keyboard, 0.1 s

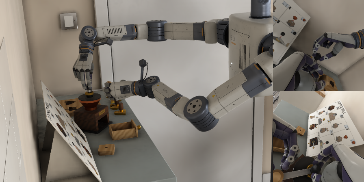R -238 557 1798, 1 100 1, -18 1 -98, 16, tips 14 29 124, 24 59 126, 6 60 125, -10 43 56, -22 42 51. L -147 566 1816, -45 18 88, 89 0 46, 12, tips 15 -33 124, 21 -60 126, 4 -60 125, -12 -61 122, -27 -63 109. Camera 747, -2 31 95, 100 6 0

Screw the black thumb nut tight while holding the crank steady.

R> e9 x15
